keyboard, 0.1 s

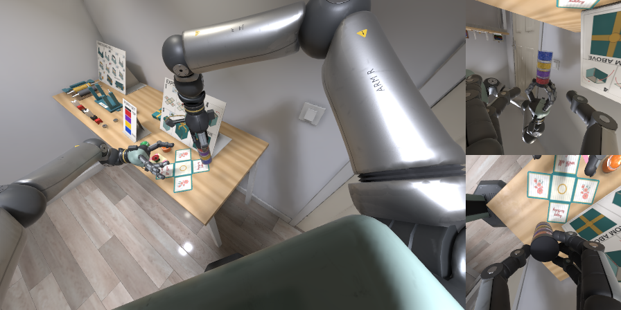R -117 429 408, -1 100 1, -37 -1 93, 42, tips 0 -28 145, 23 23 146, 0 31 147, -23 20 144. L -265 489 402, 100 -3 5, -5 2 100, 76, tips 0 48 145, 23 -96 134, 0 -46 147, -23 -98 133. Base. Camera 655, 0 78 63, 100 0 0

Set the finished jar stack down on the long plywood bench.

R> d23 f16 w1 x15 L> a4 z5
